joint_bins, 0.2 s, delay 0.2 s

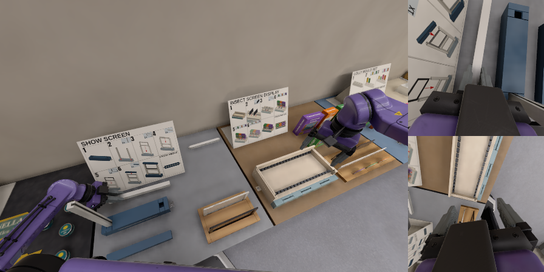R joints 148 69 32 106 75 100 -145, 465 -390 321, 0 0 -100, -64 -77 0, 94. L joints 142 125 20 101 -64 -78 -61, 356 411 58, 22 -54 -81, -93 -37 0, 19. Torso joints 840. Base. Camera 128 5 773, 66 4 -75, 6 -100 0

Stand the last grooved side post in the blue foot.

128 128 128 128 128 128 128 255 127 128 128 129 128 128 128 1 128 128 128 128
